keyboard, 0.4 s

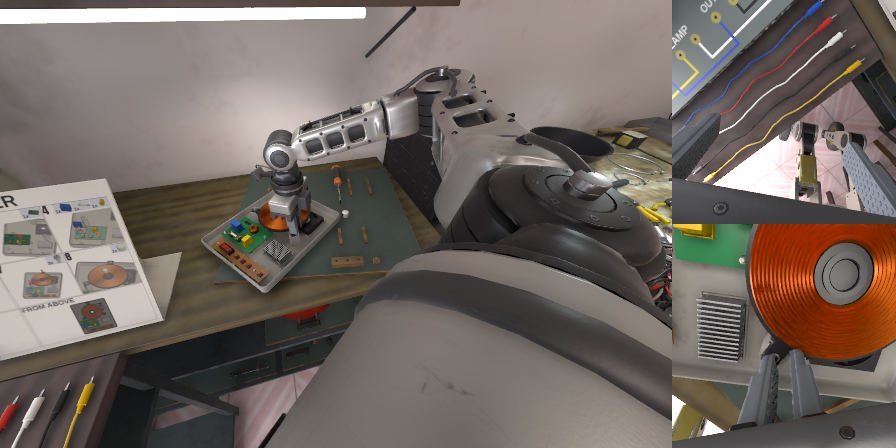R -104 412 403, 0 100 1, 25 -1 97, 13. L -468 208 -91, 0 100 0, 62 0 79, 110. Base. Head -52 45. Camera 1288, 0 71 71, 100 0 0

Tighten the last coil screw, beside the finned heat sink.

R> r8 s1 e1
